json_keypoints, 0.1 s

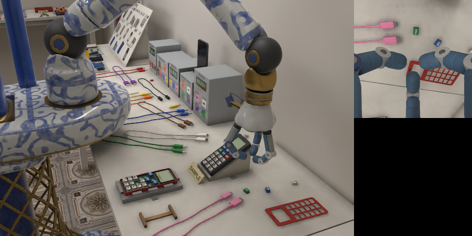R 408 -393 105, -1 0 -100, 94 -33 -1, 18, tips 0 -17 133, 14 8 133, -15 8 133. Base. Camera -22 -981 567, 34 83 -45, 93 -38 0
{"arm": {"points": [409.7, -393.1, 225.2, 390.4, -387.2, 105.4, 426.0, -399.6, 105.0], "thumb": [0.0, -17.1, 132.5], "index": [14.4, 8.4, 132.7], "middle": [-14.6, 8.4, 132.6]}, "base": [0.0, 0.0, 0.000]}

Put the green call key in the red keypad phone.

{"arm": {"points": [409.4, -392.8, 182.9, 390.5, -387.3, 63.0, 426.1, -399.7, 62.8], "thumb": [0.0, -17.2, 132.6], "index": [14.5, 8.5, 132.6], "middle": [-14.7, 8.6, 132.5]}, "base": [-0.2, 0.0, 0.000]}
